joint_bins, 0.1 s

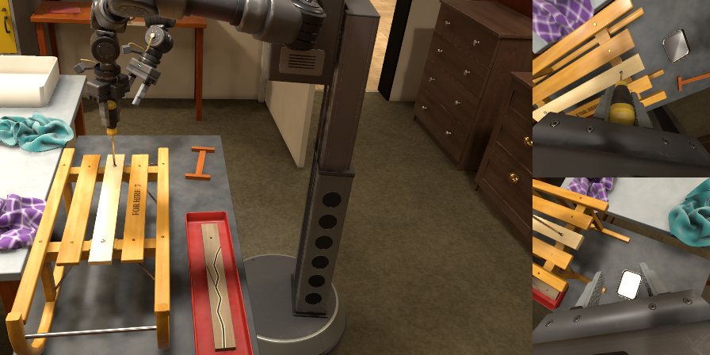R joints 82 26 -109 104 -36 -27 -71, 560 -62 1027, 40 41 -82, 72 -70 0, 62. L joints 104 19 -126 93 -59 11 -49, 554 192 1075, 0 1 -100, -53 -85 -1, 29. Torso joints 915. Base. Camera 177 1481 1744, -4 -84 -54, -100 0 8

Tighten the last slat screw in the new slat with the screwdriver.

128 128 128 128 128 128 128 144 129 127 125 128 131 130 85 1 128 128 128 128
